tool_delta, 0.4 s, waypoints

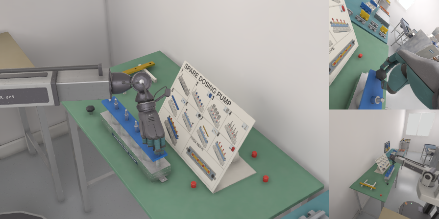R -36 1082 1145, 1 100 0, 30 -1 -95, 25, tips 3 28 120, 24 69 123, 5 65 121, -8 28 64, -17 31 56. Base. Camera 1220, -1 63 78, 100 1 0

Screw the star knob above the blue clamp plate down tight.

R503499501501500439522t511489502i500508500m501514501r500501506l500500508 B500500500
